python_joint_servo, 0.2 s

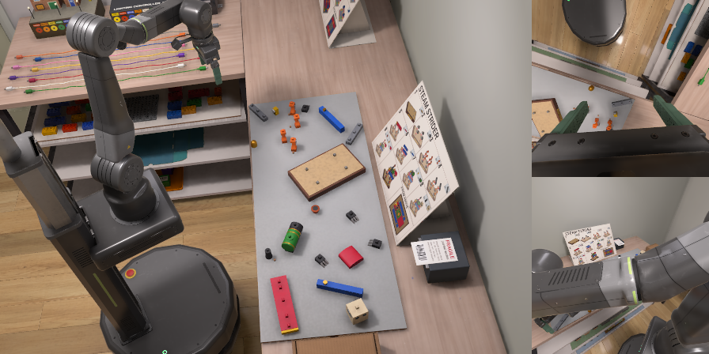R joints -33 21 85 0 74 33, 467 186 285, 0 0 -100, 0 100 0, 110. Torso joints 477. Base. Camera 64 -1287 1548, 21 60 -77, 88 -46 -12
arm.servo_j([-0.572, 0.374, 1.477, -0.001, 1.291, 0.572])
arm.gripper.move(0.110)
torso.move(0.477)
base.move(0.000, 0.000, 0.000)

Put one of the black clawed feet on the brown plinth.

arm.servo_j([-0.570, 0.375, 1.477, 0.000, 1.291, 0.570])
base.move(0.015, -0.003, -0.083)
